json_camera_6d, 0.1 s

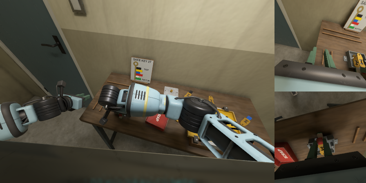R -90 115 594, 7 46 88, -96 -20 18, 19. L -290 27 605, 20 -18 96, 97 20 -17, 26. Base. Camera 1421, 0 -66 -75
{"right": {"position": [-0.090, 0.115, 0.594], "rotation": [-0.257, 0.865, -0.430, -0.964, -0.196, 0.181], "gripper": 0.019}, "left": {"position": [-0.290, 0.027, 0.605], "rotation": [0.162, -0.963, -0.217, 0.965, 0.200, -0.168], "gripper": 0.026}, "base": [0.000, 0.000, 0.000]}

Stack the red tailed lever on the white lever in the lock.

{"right": {"position": [-0.091, 0.118, 0.597], "rotation": [-0.256, 0.866, -0.430, -0.964, -0.197, 0.179], "gripper": 0.000}, "left": {"position": [-0.290, 0.027, 0.605], "rotation": [0.162, -0.963, -0.217, 0.965, 0.200, -0.168], "gripper": 0.026}, "base": [0.000, 0.000, 0.000]}
